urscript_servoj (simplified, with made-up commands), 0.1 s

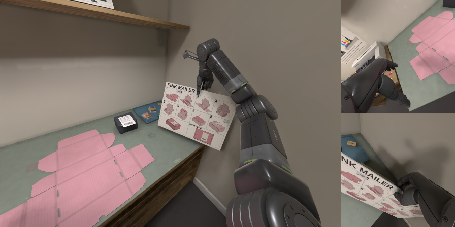R joints 113 69 -71 73 59 -115 61, 452 -584 296, -7 20 -98, 30 -93 -22, 0, tips 16 46 122, 25 58 124, 6 59 124, -10 43 56, -22 42 51. L joints 49 66 -17 133 64 -98 46, 411 299 169, 0 0 -100, -100 0 0, 96, tips 15 12 123, 21 -106 124, 4 -106 125, -13 -107 122, -28 -104 102. Torso joints 220. Base. Head -41 28. Camera 118 -62 528, 61 -59 -54, -66 -75 7
right: servoj([1.9751, 1.2100, -1.2426, 1.2692, 1.0240, -2.0139, 1.0698])
right: rq_move(255)
right: set_thumb([0.016, 0.046, 0.122])
right: set_index([0.025, 0.058, 0.124])
right: set_middle([0.006, 0.059, 0.124])
right: set_ring([-0.010, 0.043, 0.056])
right: set_little([-0.022, 0.042, 0.051])
left: servoj([0.8471, 1.1444, -0.3036, 2.3251, 1.1247, -1.7191, 0.8055])
left: rq_move(0)
left: set_thumb([0.015, 0.012, 0.123])
left: set_index([0.021, -0.106, 0.124])
left: set_middle([0.004, -0.106, 0.125])
left: set_ring([-0.013, -0.107, 0.122])
left: set_little([-0.028, -0.104, 0.102])
set_torso([0.220])
set_base([0.000, 0.000, 0.0000])
set_head([-0.7233, 0.4814])

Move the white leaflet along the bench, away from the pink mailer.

right: servoj([2.0067, 1.1742, -1.2812, 1.1439, 0.9602, -2.0065, 1.1162])
right: set_thumb([0.020, 0.074, 0.106])
right: set_index([0.021, 0.042, 0.118])
right: set_middle([0.006, 0.045, 0.117])
right: set_ring([-0.011, 0.044, 0.055])
right: set_little([-0.021, 0.041, 0.052])
left: servoj([0.8509, 1.1448, -0.3020, 2.3255, 1.1279, -1.7221, 0.8060])
set_base([0.000, 0.000, 0.0001])
set_head([-0.7218, 0.4817])
